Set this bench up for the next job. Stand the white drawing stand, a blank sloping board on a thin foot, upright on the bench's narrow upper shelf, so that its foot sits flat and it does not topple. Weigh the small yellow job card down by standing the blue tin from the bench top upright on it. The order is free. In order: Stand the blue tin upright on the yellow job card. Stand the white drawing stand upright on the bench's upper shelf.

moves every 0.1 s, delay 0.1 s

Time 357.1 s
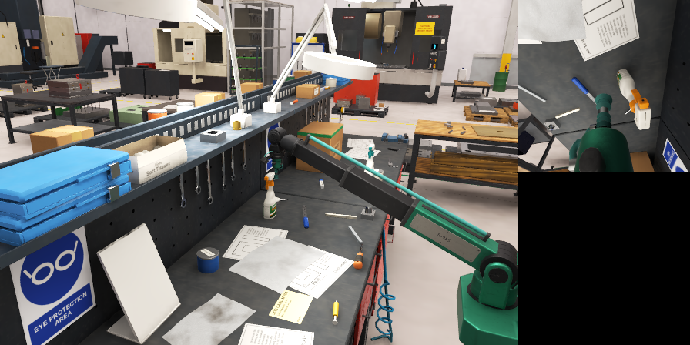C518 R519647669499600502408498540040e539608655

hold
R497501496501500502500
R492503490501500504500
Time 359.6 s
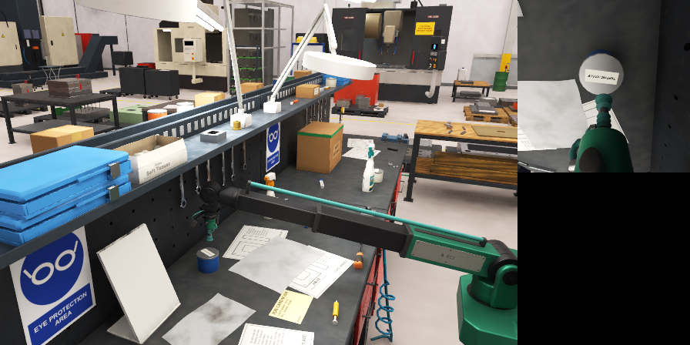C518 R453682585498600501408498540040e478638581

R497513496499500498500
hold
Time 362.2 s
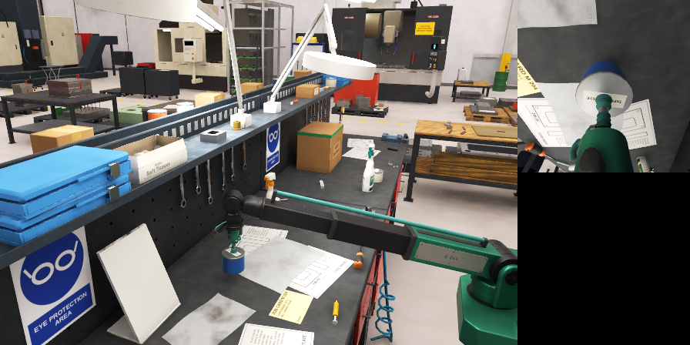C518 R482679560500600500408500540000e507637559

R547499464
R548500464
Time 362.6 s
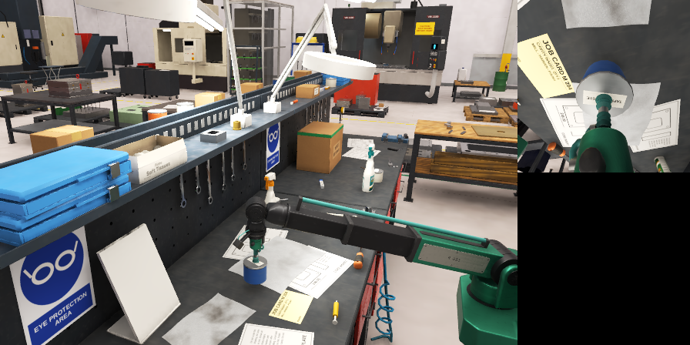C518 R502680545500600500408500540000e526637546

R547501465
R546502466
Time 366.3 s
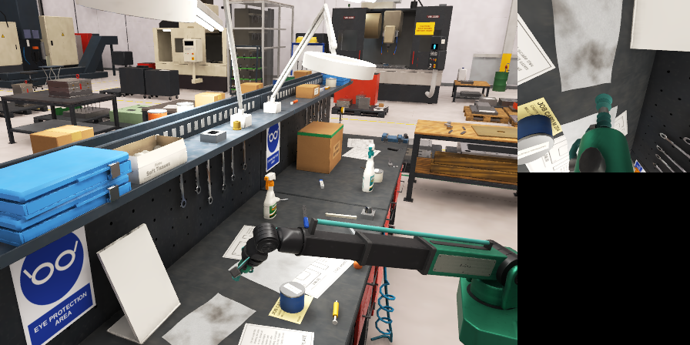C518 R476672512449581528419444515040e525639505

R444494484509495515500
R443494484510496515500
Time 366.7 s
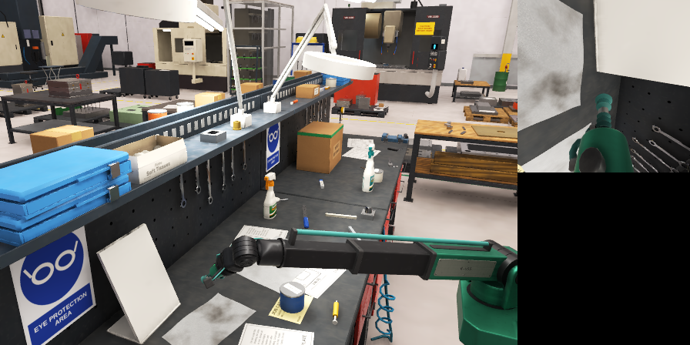C518 R453670506432564534432427502040e510643496

R445500490510495515500
R446504495509495514500
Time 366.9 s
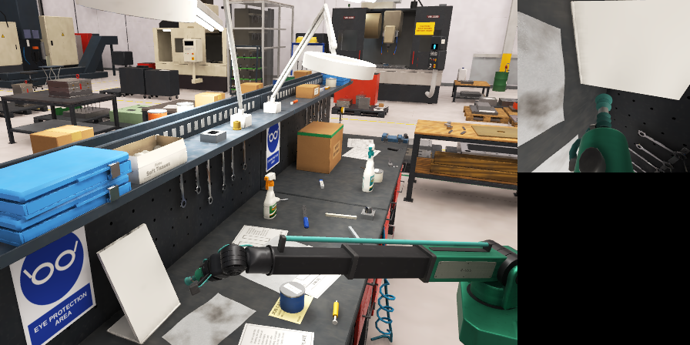C518 R442670503424554536440420494040e502647493

R452508503508496512500
R461511508506497510500
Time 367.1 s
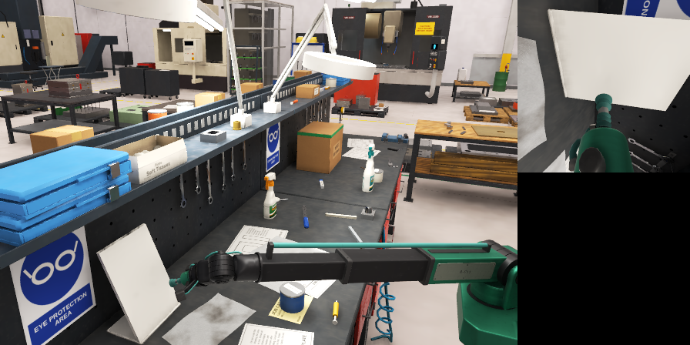C518 R431671503419545537448416488040e494653493

R473509509504498507500
R482508507
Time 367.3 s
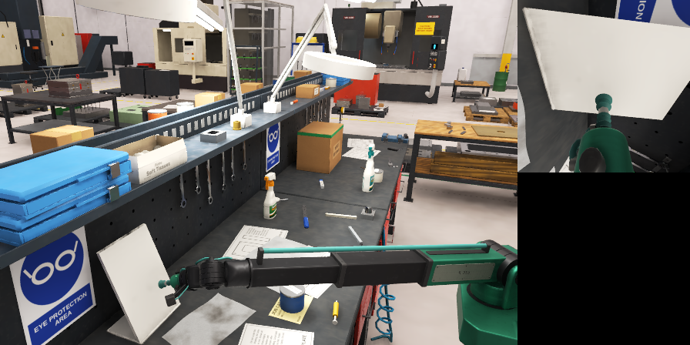C518 R425673505416540537452414484040e490657494

R491504504
R497501502
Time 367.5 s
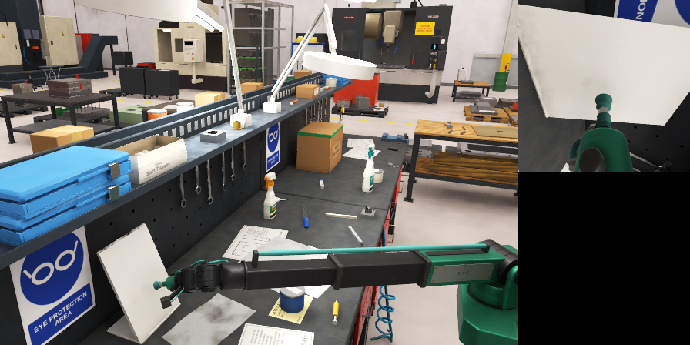C518 R423674506415539537453413484040e488658495

hold
hold
R494502503500500500460
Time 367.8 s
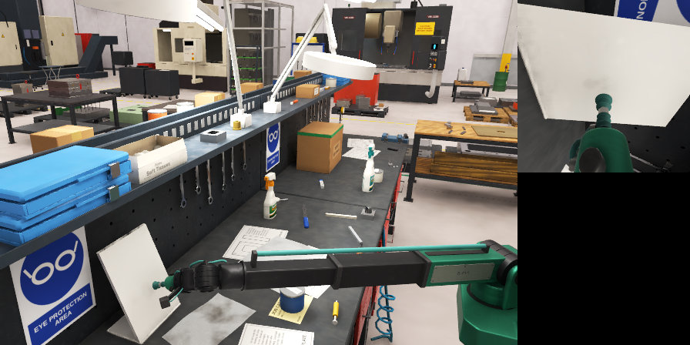C518 R423674506415539537453413484040e488658495

R488506505
R483508507
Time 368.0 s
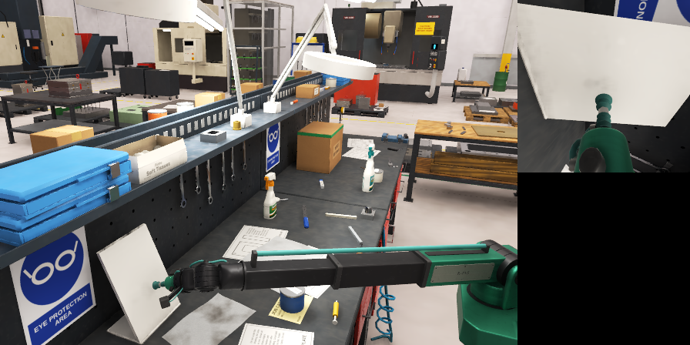C518 R421675507415539537453413484040e485659496

R484508506
R487506506
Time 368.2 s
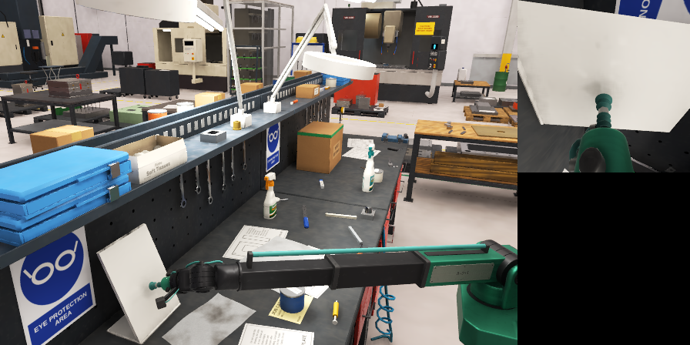C518 R418677508415539537453413484000e482661497

R492504504
R496502502
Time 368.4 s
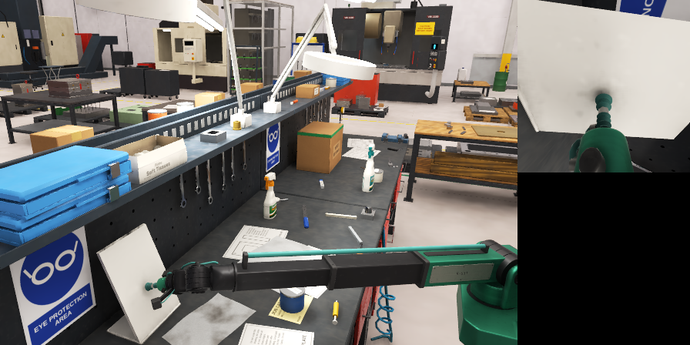C518 R415678509415539537453413484000e480661498

hold
R499501501
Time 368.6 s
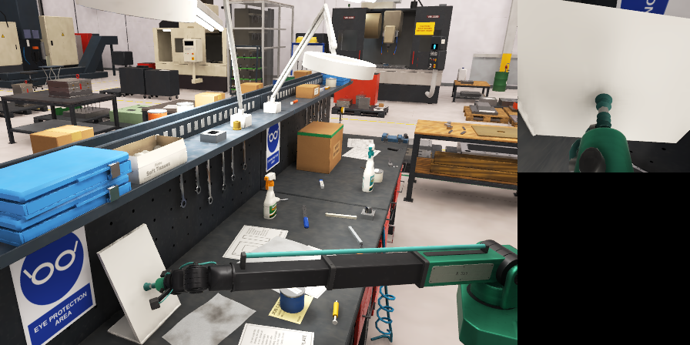C518 R415678510415539537453413484000e480662498

hold
R500499501
R503492500
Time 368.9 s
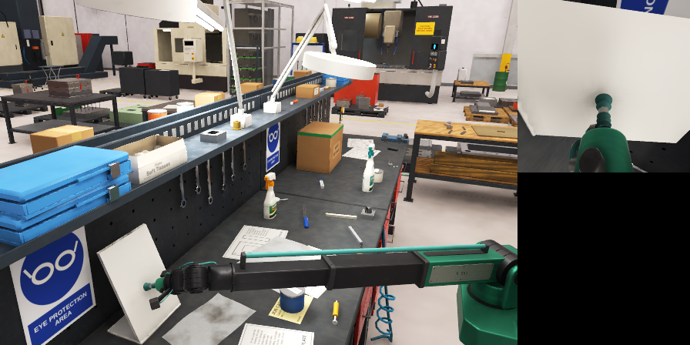C518 R415678510415539536453413484000e480662498

R510484499
R524478500
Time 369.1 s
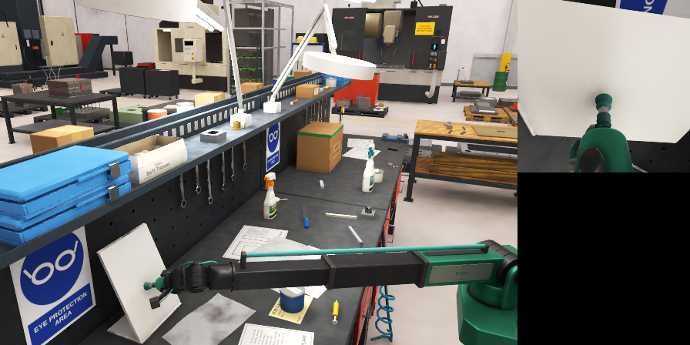C518 R416675510416539537453413484000e481659498

R537478503
R548480506
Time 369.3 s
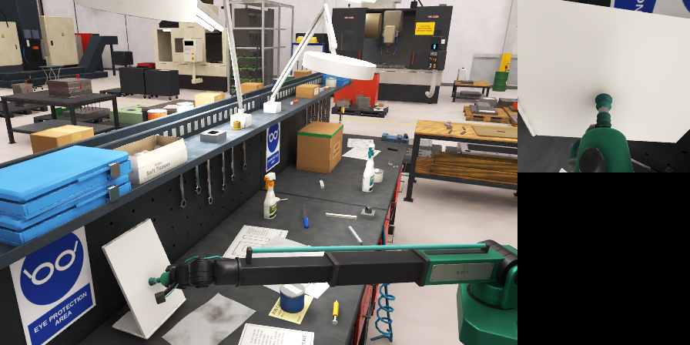C518 R423671510416539537453413484000e488655499

R553483508
R556484510
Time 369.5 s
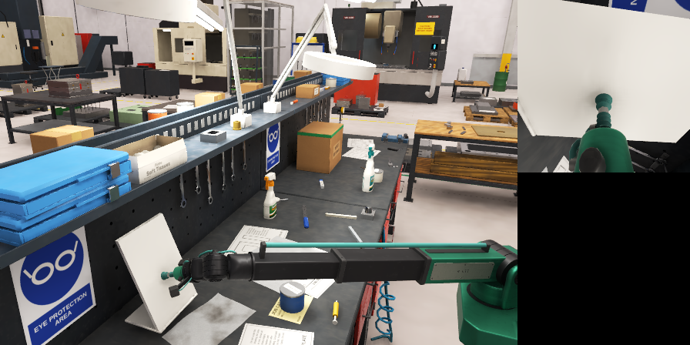C518 R434668512415539536453413484000e499652500

R555480512
R551475513
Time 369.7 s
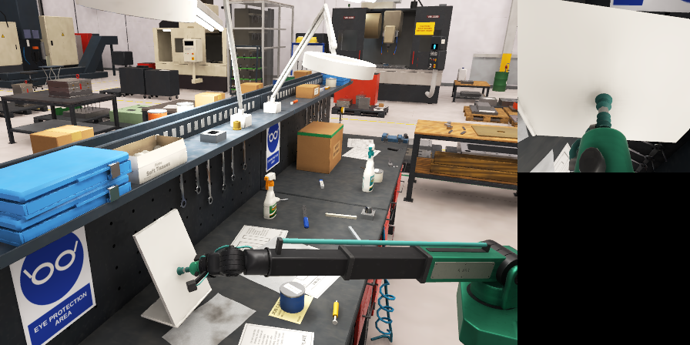C518 R446664514415539536453413484000e510649503

R548472515
R544465519
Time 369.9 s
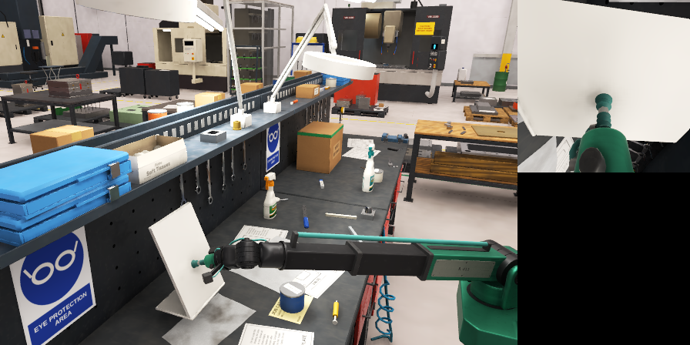C518 R456658517415539536453413484000e520644506

R538462521
R531456523
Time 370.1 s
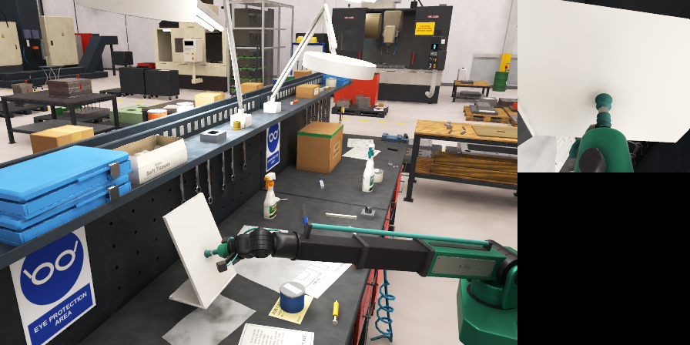C518 R464651521415539536453413484000e528638509

R526454524
R521451526
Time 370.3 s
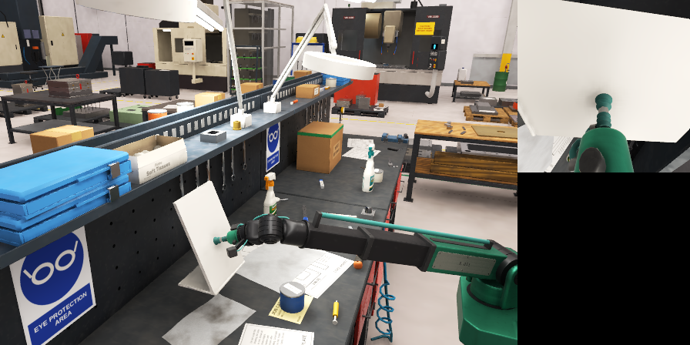C518 R469641526415539536453413484000e533630514

R516449526
R513448526
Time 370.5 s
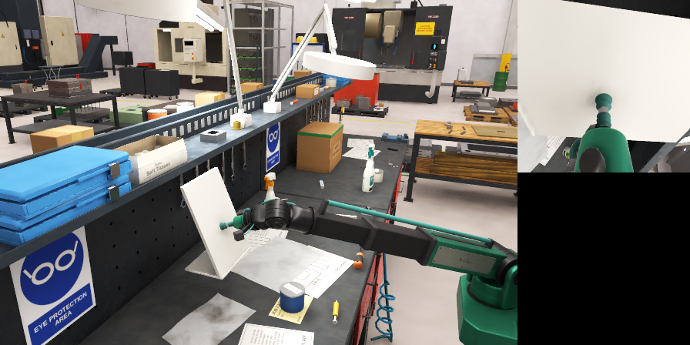C518 R473631531415539536453413484000e537621519

R511449526
R511448526
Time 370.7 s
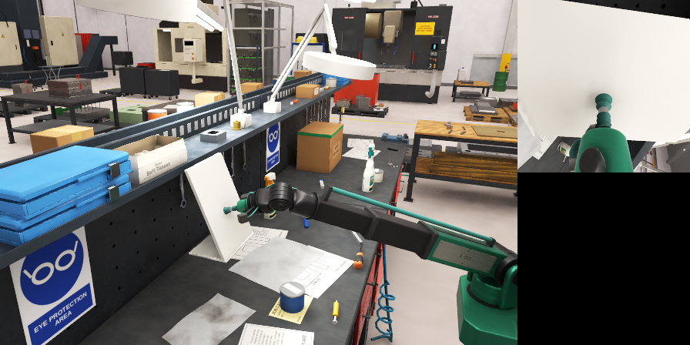C518 R475621537416539536453413484000e539611523

R511448526
R511449526
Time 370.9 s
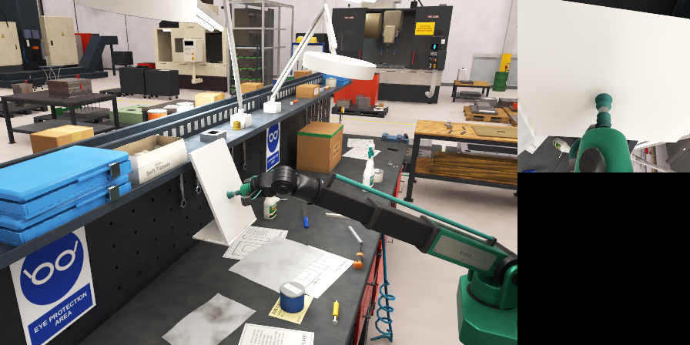C518 R477610542415539536453413484000e541602528

R511449526
R511449526
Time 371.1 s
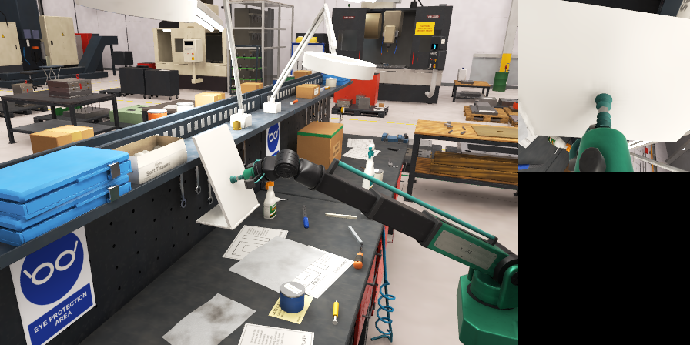C518 R480600547415539536453413484000e542593533

R511448526
R511446524
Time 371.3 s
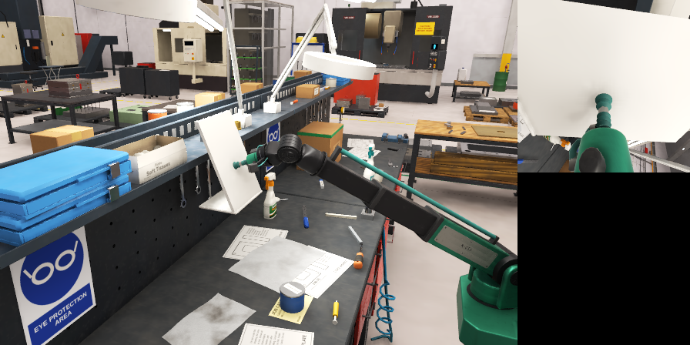C518 R482589553415539536453413483000e544583537

R510445522
R507445517
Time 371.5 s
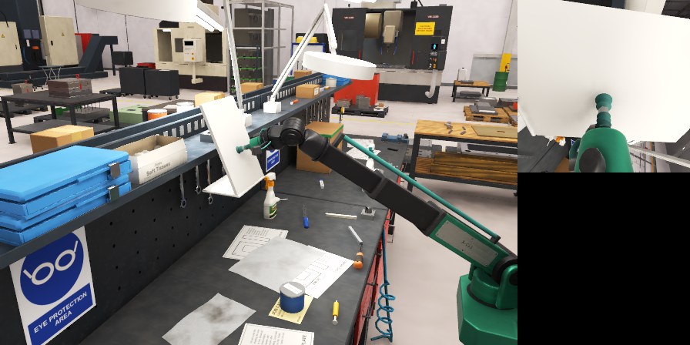C518 R484578557415539536453413484000e545573541

R505444514
R499448511
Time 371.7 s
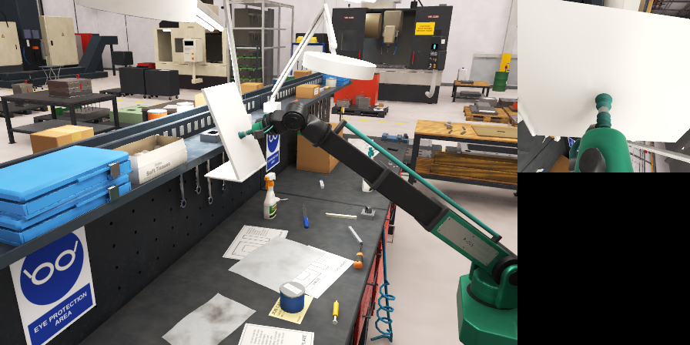C518 R485566560415539536453413484000e546563544

R492457510
R478468513
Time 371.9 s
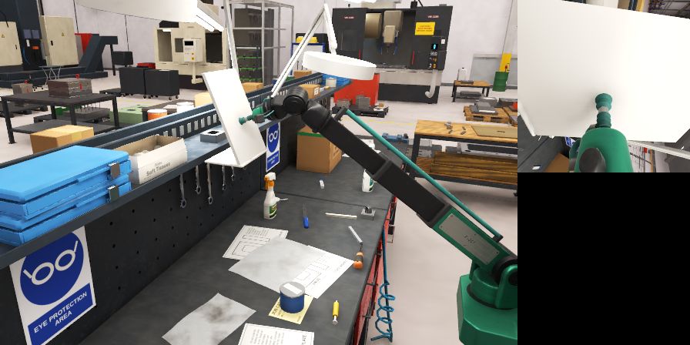C518 R484557562415539536453413484000e544554546

R467481517
R460493518
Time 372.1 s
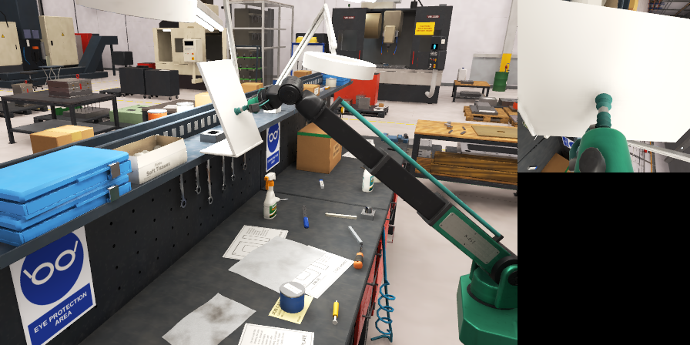C518 R478553565415539537453413484000e538550549

R458500518
R459503518
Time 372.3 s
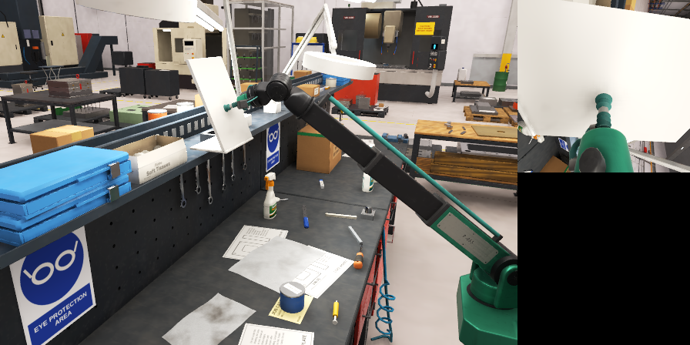C518 R469553569415539536453413484000e530549552

R459504519
R460505517
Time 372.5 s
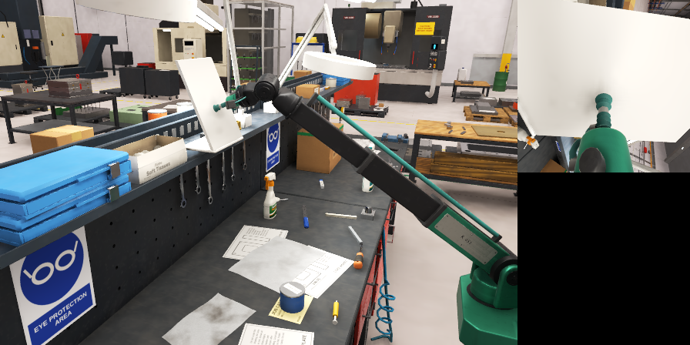C518 R460554573415539537453413484000e521550555

R462506516
R468507514
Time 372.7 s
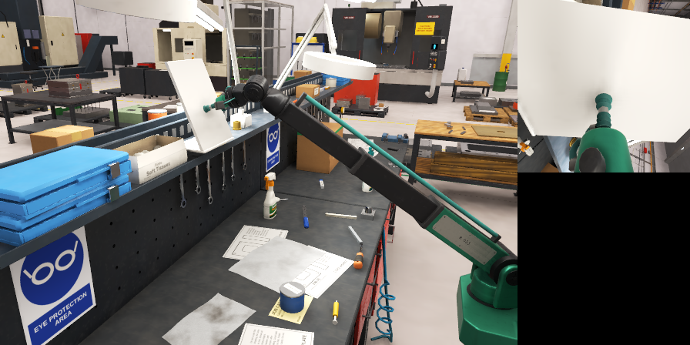C518 R452555576415539537453413484000e514551558

R474510512
R483510507
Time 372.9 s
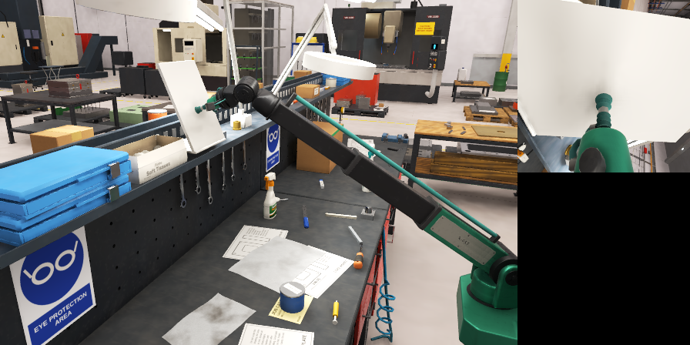C518 R446557579415539537453413484000e508552561

R490508505
R496504502
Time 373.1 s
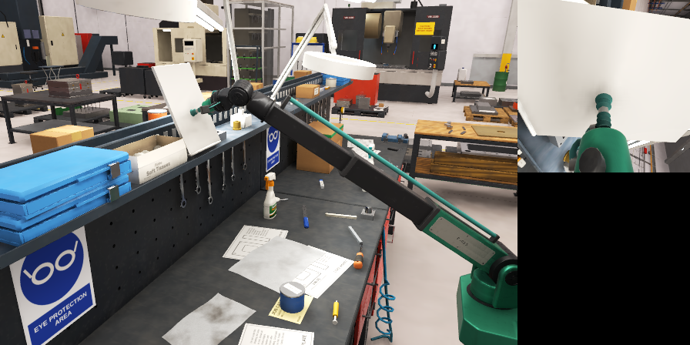C518 R444559580415539537453413484000e506554562

hold
hold
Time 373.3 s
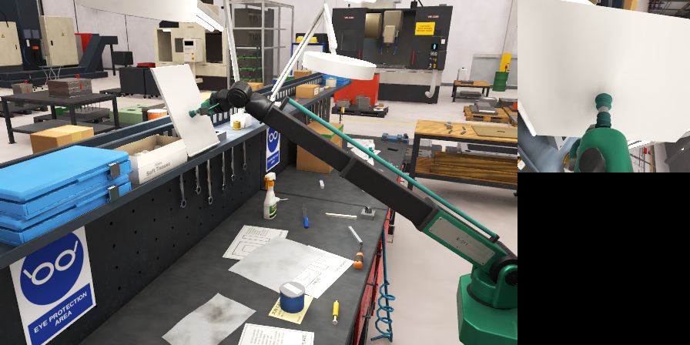C518 R443560580415539536453413484000e505554562

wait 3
R501500500
R501502500
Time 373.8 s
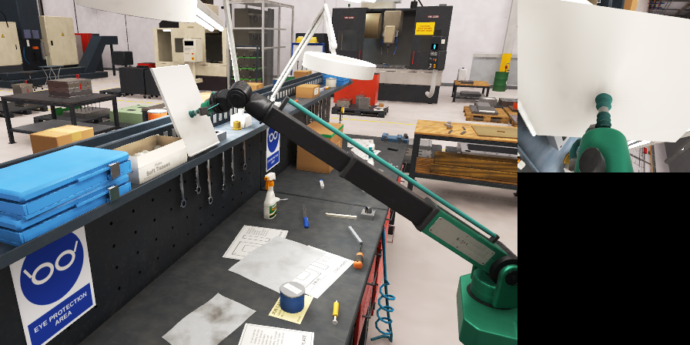C518 R443560580415539537453413484000e505555562

R500503500
R500504500
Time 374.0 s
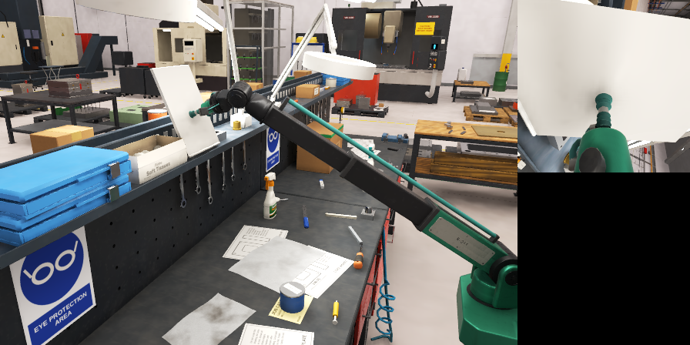C518 R444561580415539537453413484000e505555562

R500504500
R501504500
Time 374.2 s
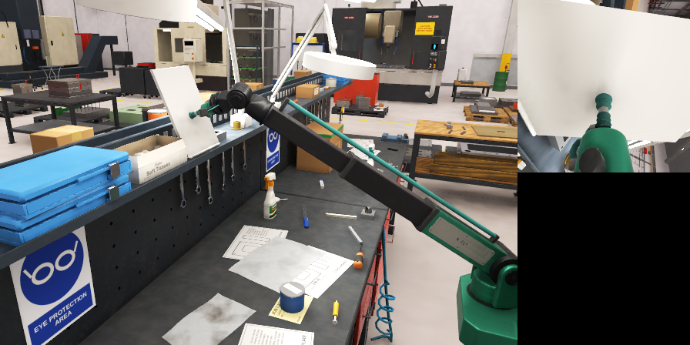C518 R443561580415539537453413484000e505556562

R500504500
R500500500
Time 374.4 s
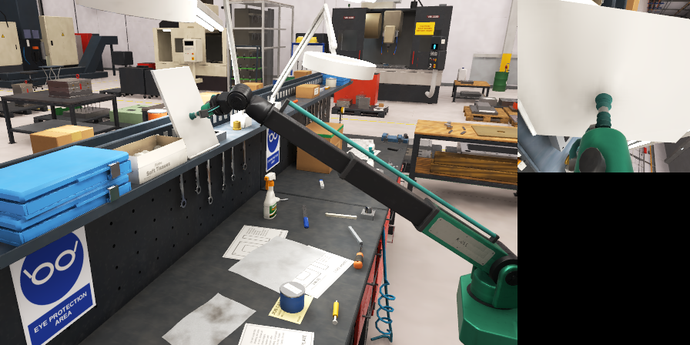C518 R444562580415538537454413483000e505557562

hold
hold
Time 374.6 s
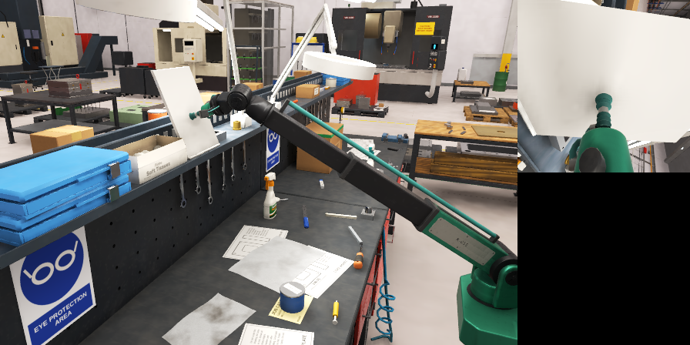C518 R444562580415539537453413483000e506556562

hold
hold
hold
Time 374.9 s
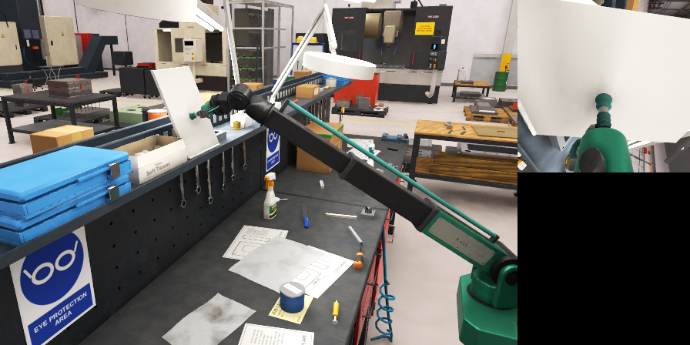C518 R444562580415539537453413483000e506556562

R500500500500500500530
R501500500
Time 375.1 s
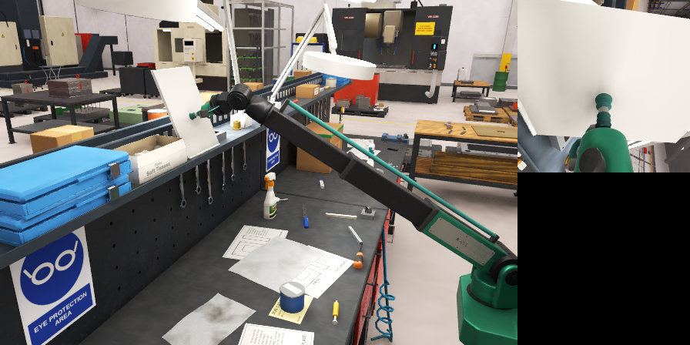C518 R444562580415539537453413483000e506556562

R506499498
R513498494
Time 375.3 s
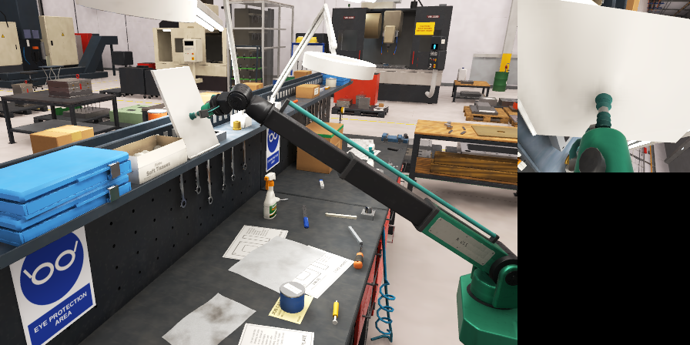C518 R444562580415539537453413483040e506556561

R523498490499499498500
R530501487497497495500
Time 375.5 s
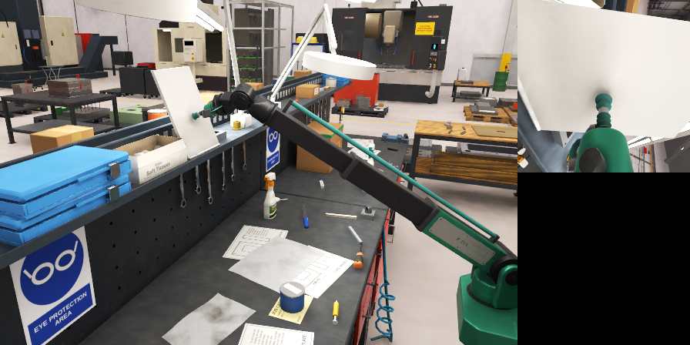C518 R449561578416540536453414484040e510556560

R533505486494495492500
R533511486492493489500
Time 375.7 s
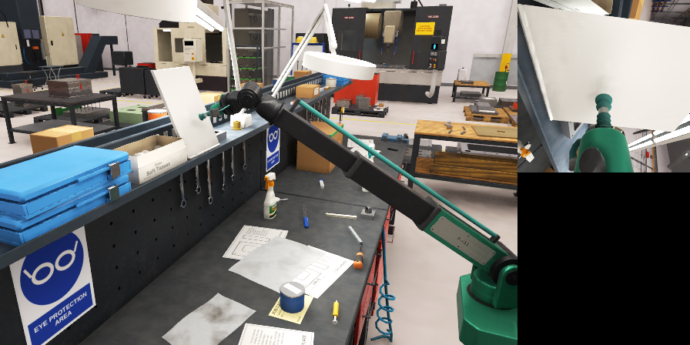C518 R455562575417545532449416485040e516554559

R530517487491493487500
R527522488491493486500
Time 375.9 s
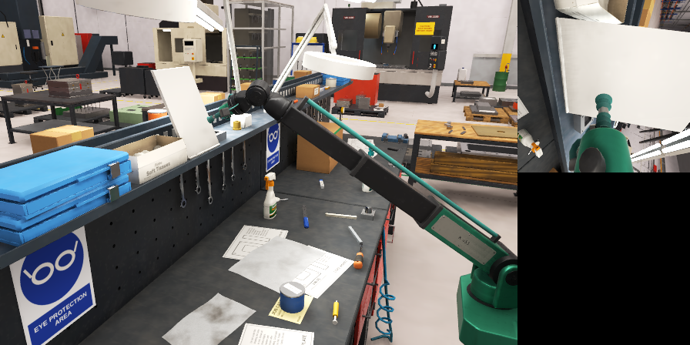C518 R462565572420554525442419488040e521554560

R525524489491493487500
R523523491492493488500
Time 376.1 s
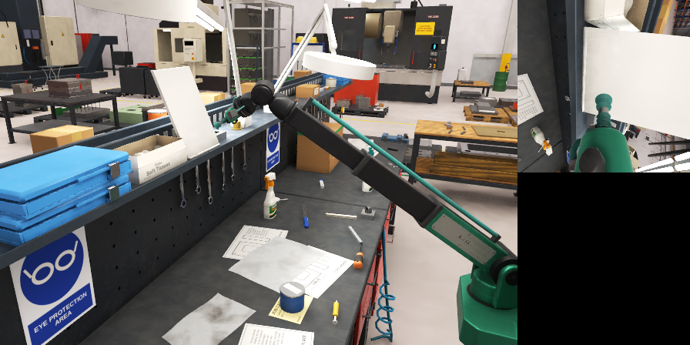C518 R467570570424563517435425489040e524554561

R520520493493494489500
R516517494494495491500
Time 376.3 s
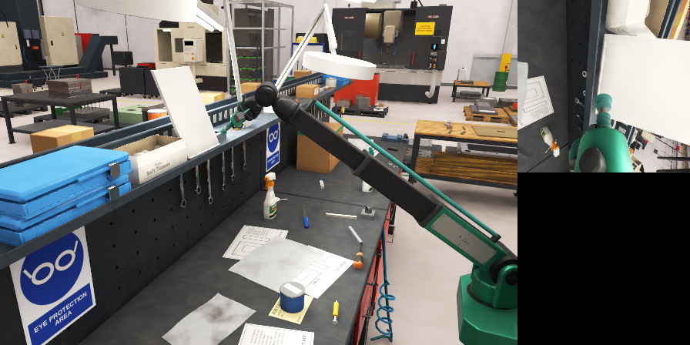C518 R471575568429569510430429490040e526556562

R511512495495497494500
R507508497497498496500
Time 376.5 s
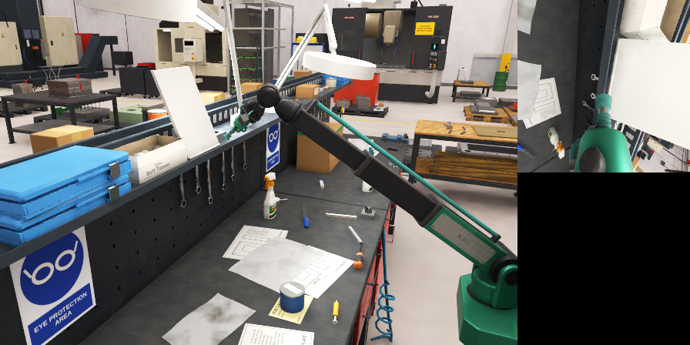C518 R474578567432573506427432491040e527557563

R504503498
R501501500
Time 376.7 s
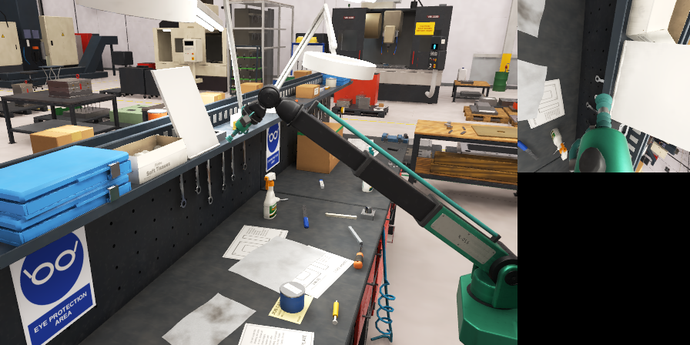C518 R475579567433574504426433491040e528557563

R500500500
hold
